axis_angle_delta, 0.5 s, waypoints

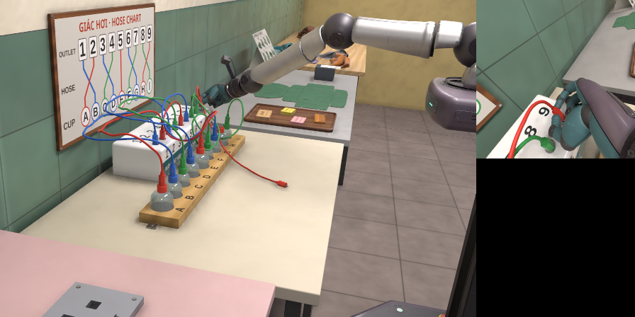R 871 -243 126, 79 22 -57, 25 -97 -2, 1, tips 15 35 106, 19 58 107, 6 46 63, -10 44 56, -22 42 50. Base. Camera 368 1385 566, 19 -92 -35, -97 -23 6

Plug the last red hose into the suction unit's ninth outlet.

position: 0.1 0.2 0.3; rotation: -0.41 0.05 -0.91 0.7; gripper: 0.0; thumb: 0.2 0.8 -0.2; index: 0.2 -1.1 -0.7; middle: 0.0 0.0 -0.1; ring: 0.0 0.0 -0.1; little: 0.1 -0.1 0.1
base: 0.0 0.0 0.0
